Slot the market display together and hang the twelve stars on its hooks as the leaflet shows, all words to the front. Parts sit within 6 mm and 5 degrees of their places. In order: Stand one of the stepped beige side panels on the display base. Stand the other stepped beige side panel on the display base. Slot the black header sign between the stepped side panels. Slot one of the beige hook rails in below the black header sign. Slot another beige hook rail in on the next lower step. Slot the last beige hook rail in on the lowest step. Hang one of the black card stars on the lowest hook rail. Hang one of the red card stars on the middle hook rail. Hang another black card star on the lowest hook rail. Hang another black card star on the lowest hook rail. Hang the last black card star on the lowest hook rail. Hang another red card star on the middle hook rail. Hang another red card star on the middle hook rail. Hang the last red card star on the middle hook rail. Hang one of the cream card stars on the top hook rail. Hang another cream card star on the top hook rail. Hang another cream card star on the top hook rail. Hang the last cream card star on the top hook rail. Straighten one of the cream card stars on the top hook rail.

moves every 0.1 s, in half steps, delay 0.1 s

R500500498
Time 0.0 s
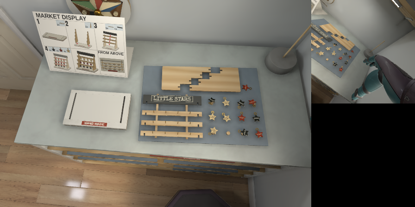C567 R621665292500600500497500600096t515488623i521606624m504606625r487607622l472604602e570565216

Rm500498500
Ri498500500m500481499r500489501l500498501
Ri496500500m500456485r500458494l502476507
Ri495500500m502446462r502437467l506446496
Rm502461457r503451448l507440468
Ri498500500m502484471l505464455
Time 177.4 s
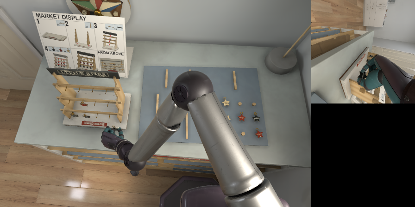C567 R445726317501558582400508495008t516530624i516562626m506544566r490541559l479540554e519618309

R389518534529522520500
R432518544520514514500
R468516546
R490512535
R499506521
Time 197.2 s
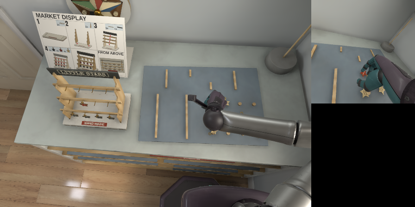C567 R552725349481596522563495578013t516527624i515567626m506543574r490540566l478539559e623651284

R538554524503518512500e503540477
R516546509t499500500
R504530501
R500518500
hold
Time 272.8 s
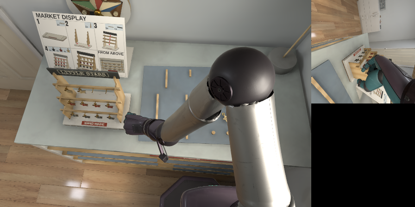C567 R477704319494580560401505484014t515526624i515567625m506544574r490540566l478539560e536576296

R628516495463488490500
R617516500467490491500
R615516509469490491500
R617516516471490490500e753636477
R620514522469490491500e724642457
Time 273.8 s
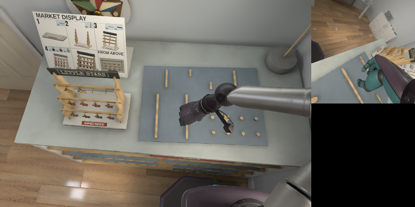C567 R531713322502599513407507465014t515526624i515567625m506544574r490540566l478539560e617610291

R659534541454484488500
R657542540456484487500e491560523
R653552541458486487500e477570536
R624566531464488488500
R587574521475492489500
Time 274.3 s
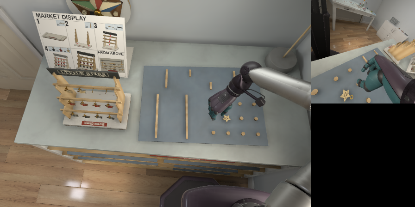C567 R563721330509598483411500454014t515526624i515567625m506544574r490540566l478539560e620624291

R545570510486494493500
R519558504
R506538501
R502522500
R500510500
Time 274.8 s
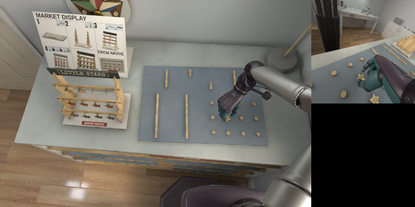C567 R575734332513595473413498451014t515526624i515567625m506544574r490540566l478539560e615635296

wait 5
R498500498
hold
hold
hold
R497504497500500498500t500498500i500502500
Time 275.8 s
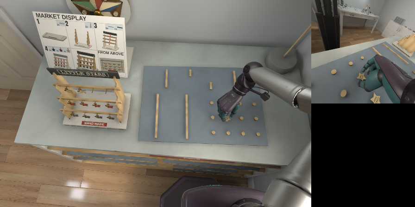C567 R575735332514595473413499451014t515526624i515567625m506544574r490540566l478539560e615636297

R497508495
R497514495
R497516497
R500516498
R500512498
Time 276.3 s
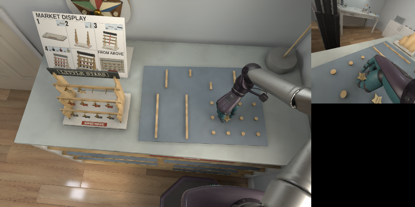C567 R574738332515595472413499451017t515525624i515569625m506544574r490540566l478539560e614637297

hold
R500502498
hold
hold
Rt500505500i500495500
hold
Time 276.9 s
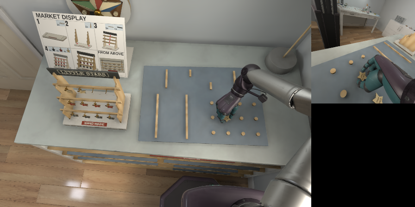C567 R574739332515595473413499451017t515525624i515569625m506544574r490540566l478539560e613638297

Ri500495500
Rt500499500i500495500
Ri501495500
Ri501495500
R500500498i501495500
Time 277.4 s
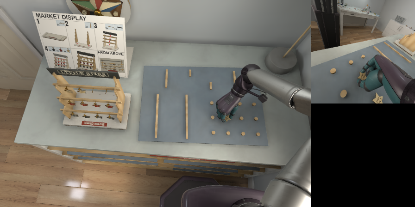C567 R574739332515595473413499451011t515526624i516561626m506544574r490540566l478539560e613638297

Rt500505499i500497499r500500499
Rt500508498i500496498m500500497r500500497l501500498
Rt501508498
R500496498t501508499i501494499m500500497r500500497l501500497
R500492498t501506499m500500497r500500497
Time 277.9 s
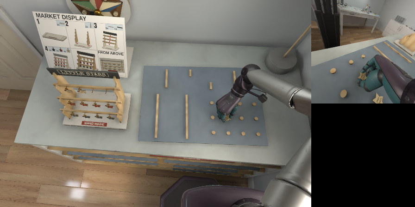C567 R574739332515595473413499451009t515528624i516560625m507544572r490540564l479539558e613638297

R500480498i501493498m500500497l500500498
R498466498m500500497r500501498l500501498
R487450497505500503500
R464436496514502507500
R437434496526502515500i501495499m500500498r500501499l500501499e537452463
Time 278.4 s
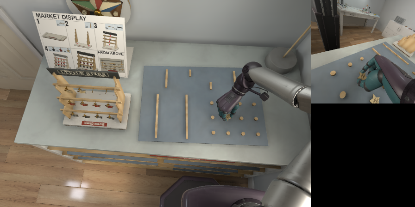C567 R573734332514595474413499451009t515527624i516559625m507544568r490541560l479540555e614635297

R410442494537502520500
R393456492545502527500
R383464492549502528500
R379470493550504530500
R375472494552504529500
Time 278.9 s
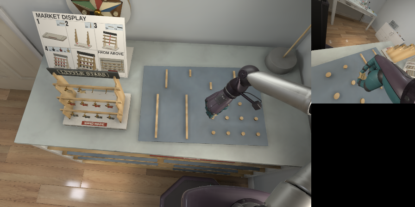C567 R554724332499600501412500452009t515527624i516560626m507544566r490541560l479541554e622627289

R369474493552506529500e518518479
R365474492552508529500e508516492
R359472493552510529500e492512510
R353472493551512527500e469490536
R349474494551514525500e430454569
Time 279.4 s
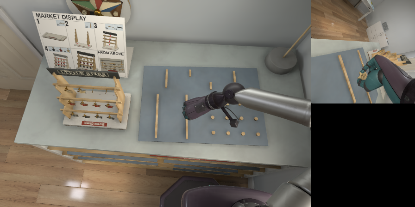C567 R526718333481591536410499456009t515527624i516560626m507544566r490541560l479541554e624627287

R346472490547516526500e374406603
R344470491545518527500e318384618
R342470493545520525500e278396615
R341470497544524521500e268438596
R342470499544526514500e273476575
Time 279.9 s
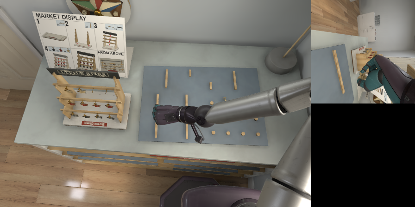C567 R494712332473571564406495466009t515527624i516560626m507544566r490541560l479541554e598611305

R340472500542530511500e281506554
R339472498539530508500e288524534
R335474497536532504500e292536515
R333472497533534501500e296540496
R334472499533536499500e304546479
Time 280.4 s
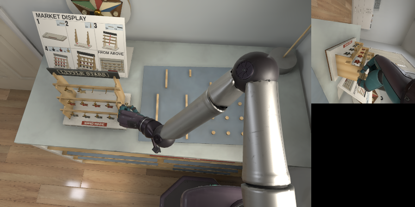C567 R461705333483550585401494484009t515528624i516560626m507544566r490541560l479541554e554610316

R333472504530536497500e313550463
R347480513526532498500e338550455
R380490532520526497500e378552460
R422500545514518499500e424544472
R462506548
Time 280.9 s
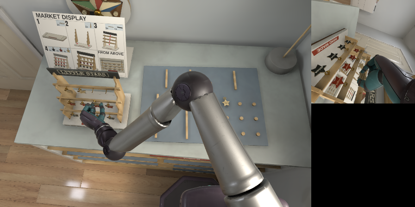C567 R431700337504533594400496506009t515528624i516560626m507544566r490541560l479541554e520619310

R488510538i501493498
R500506525
R501504512
hold
R500500500
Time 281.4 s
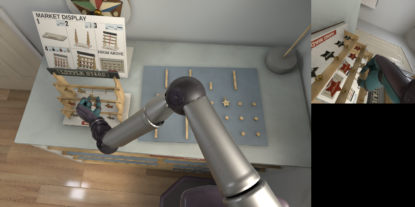C567 R428702343507531595400496508009t515527624i516559626m507544566r490541560l479541554e516623308

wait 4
R503496497
R506496499
hold
hold
hold
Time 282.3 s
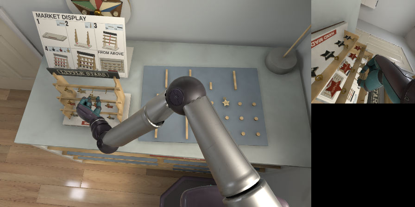C567 R429702344507531595400496508009t515527624i516559626m507544566r490541560l479541554e516623309

R503500503504500499500
R502500510506500499500
R504502516
R504502519
R504504518
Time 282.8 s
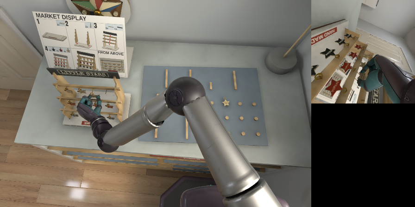C567 R429702346507529595400497508009t515527624i516559626m507544566r490541560l479541554e516624308

R504504516
R503502512
R504502507
hold
hold
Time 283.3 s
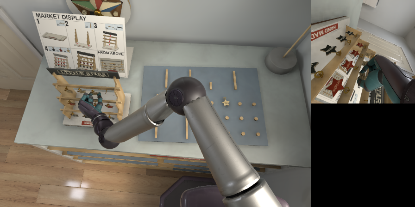C567 R429703349507529596400497508009t515527624i516559626m507544566r490541560l479541554e516624309

R502498498
hold
hold
R500498498498500500500
R500498500
R500498500
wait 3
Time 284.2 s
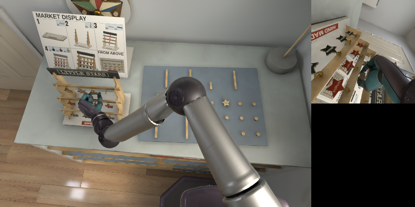C567 R429704349507530595400497508009t515527624i516559626m507544566r490541560l479541554e516624309

R502500498t500503500i500497499
R502502498t499500500i500499500
R502502489t500498500i500502500
R500500482t501496500i500504500
R500496465t501496500i500505500
R495490452t500498500i499507500m500500501r500500501l500500501e488502494
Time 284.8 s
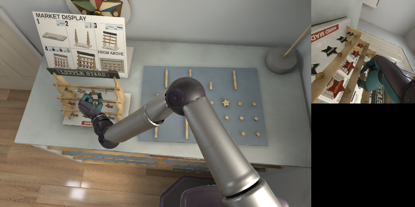C567 R429704348507530595400497508013t515525624i516561626m507544566r490541560l479541554e516625309

R480484441t499503500m500500502r500500502l500498503
R459482438498500502500t500504500i500502500l500499504
R425486451498498502500t500503500m500500502r500500502l501498503
R395490471498496502500m500500502r500500502l500500502e436528461
R375494492500494500500l500500502e425538451
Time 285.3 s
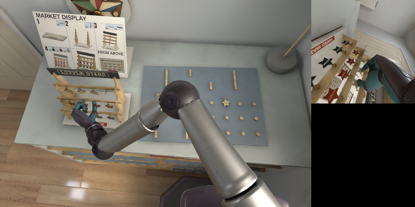C567 R423702338506530595400496508015t515526624i516568626m507544568r490541562l479539558e511625306

R374496506500494500500i499500499m500500502r499500502e434544452
R404494528500494502500m499500502
R442496544m499500502r500500502
R479496550m500500502
R495496542m500500502r500499501
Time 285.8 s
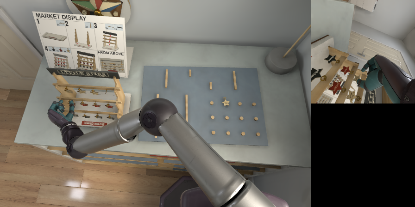C567 R401701340503531595400496505014t515526625i515568625m506544571r490541565l478539560e499632298

R502496526m500500502r500499501
R503498514m500500502
hold
hold
hold
